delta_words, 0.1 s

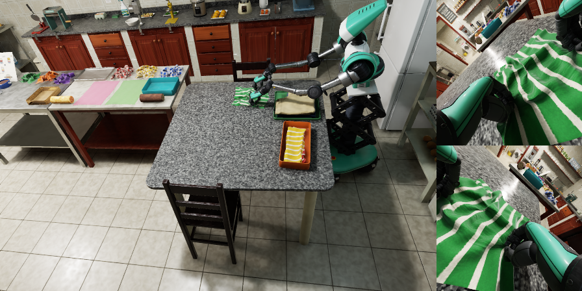R 167 1316 2070, -8 100 0, -99 -8 12, 0, tips 16 47 120, 21 59 124, 4 57 123, -12 58 122, -28 60 109. L 123 1316 1876, -9 100 3, 94 9 -33, 0, tips 16 -44 121, 20 -56 124, 4 -55 123, -13 -55 122, -28 -57 109. Base. Camera 2109, -9 68 73, 99 13 0

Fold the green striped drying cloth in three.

R down 7 away 1 tipaway 0t504524486i499483493m501493497r500498500l500498500 L down 6 near 1 ccw 1t504474486i500517493m501506498r500502500l500502500 B500500500
